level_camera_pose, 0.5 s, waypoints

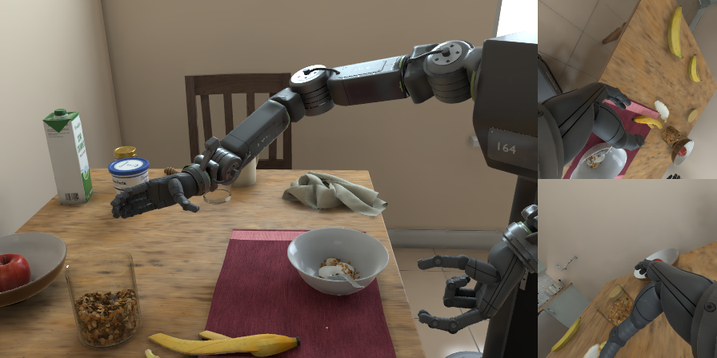R -210 387 759, -4 19 -98, -100 -5 3, 81, tips 13 -31 89, 18 110 90, 3 111 91, -11 111 88, -26 105 70. L 193 379 508, -97 11 22, -3 -95 32, 54, tips 12 -6 104, 20 -73 105, 6 -73 105, -8 -34 55, -18 -33 50. Camera 539, -1 40 92, 100 2 0
R448597440496519402400495503081t500500500i500500500m500500500r500500500l500500500 L548595377403511522497405532054t500500500i500500500m500500500r500500500l500500500

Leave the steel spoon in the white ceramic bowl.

done
